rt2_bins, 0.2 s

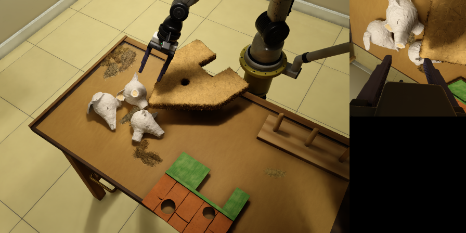R 339 -269 193, 43 -23 -87, -27 89 -36, 56. Camera 872 216 983, -45 -33 -83, -56 83 -3

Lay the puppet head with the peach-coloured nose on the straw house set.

0 131 118 115 126 126 128 76
